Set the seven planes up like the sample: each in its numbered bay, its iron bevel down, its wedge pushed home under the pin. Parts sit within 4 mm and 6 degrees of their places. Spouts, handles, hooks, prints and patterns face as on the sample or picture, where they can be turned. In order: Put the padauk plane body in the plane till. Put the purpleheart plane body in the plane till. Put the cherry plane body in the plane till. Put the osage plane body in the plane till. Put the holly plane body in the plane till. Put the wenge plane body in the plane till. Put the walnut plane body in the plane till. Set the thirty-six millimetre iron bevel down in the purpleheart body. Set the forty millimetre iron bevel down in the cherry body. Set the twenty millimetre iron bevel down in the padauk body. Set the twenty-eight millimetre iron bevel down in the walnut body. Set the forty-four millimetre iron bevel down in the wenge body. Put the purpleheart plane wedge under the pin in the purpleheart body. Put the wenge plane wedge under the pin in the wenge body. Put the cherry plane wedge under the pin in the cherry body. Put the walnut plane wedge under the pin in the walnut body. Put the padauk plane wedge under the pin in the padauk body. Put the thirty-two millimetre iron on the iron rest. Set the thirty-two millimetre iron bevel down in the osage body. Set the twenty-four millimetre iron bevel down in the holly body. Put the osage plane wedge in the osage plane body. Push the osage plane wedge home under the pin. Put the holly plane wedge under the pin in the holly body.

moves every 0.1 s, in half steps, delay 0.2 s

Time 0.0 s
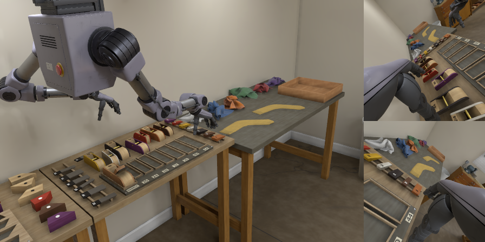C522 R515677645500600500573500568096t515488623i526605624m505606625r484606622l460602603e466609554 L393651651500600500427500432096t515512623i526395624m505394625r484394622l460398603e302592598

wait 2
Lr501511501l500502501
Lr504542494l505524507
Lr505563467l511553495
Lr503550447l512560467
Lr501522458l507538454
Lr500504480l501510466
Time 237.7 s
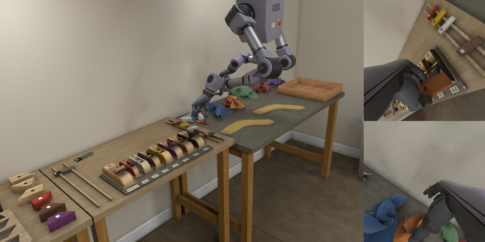C522 R566668813501599515440489580096t515488623i526605624m505606625r484606622l460602603e656619753 L513667655499580441586471459033t514477624i523429625m505429625r488457556l472460551e594597626

L474484480486472518500
L477488483488470519500
L479492484489470518500
L478496485489470518500
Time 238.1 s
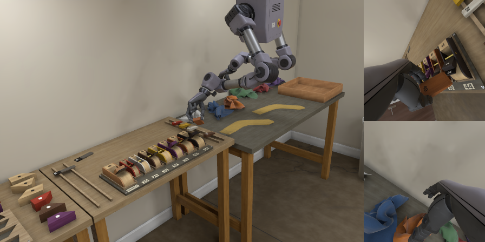C522 R566668813501599515440489580096t515488623i526605624m505606625r484606622l460602603e656619753 L507663650503574433596480482033t514477624i523429625m505429625r488457556l472460551e592603632

L479500486491470517500
L479504489492470518500
L479510489492470518500t510449472
L479516492492470518500
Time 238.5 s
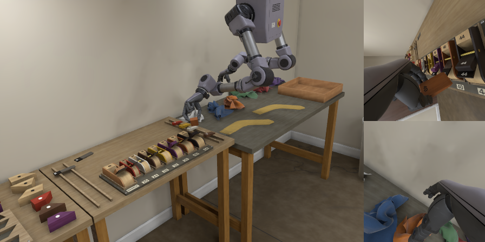C522 R566668813501599515440489580096t515488623i526605624m505606625r484606622l460602603e656619753 L503662647509570430600493506033t514477624i523429625m505429625r488457556l472460551e588610638

L479522495494470517500
L478532496494470517500
L473540497494468517500
L473546500494470514500
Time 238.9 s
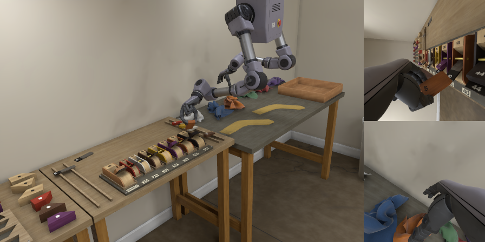C522 R566668813501599515440489580096t515488623i526605624m505606625r484606622l460602603e656619753 L499666645516569429596506527033t517477625i523429625m505430625r488457556l472460551e583615645

L474550502494472514500
L483542502495480510500t505448472m500526488
L490530501497488506500
L494514500
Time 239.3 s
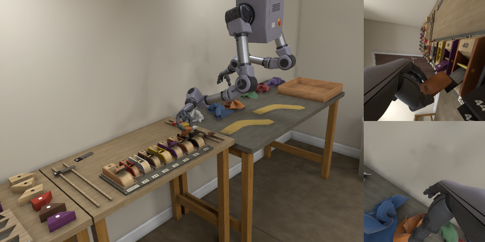C522 R566668813501599515440489580096t515488623i526605624m505606625r484606622l460602603e656619753 L493677645525567430585519549033t517477625i523429625m505430625r488457556l472460551e571623658

hold
L500500500
hold
L499502499
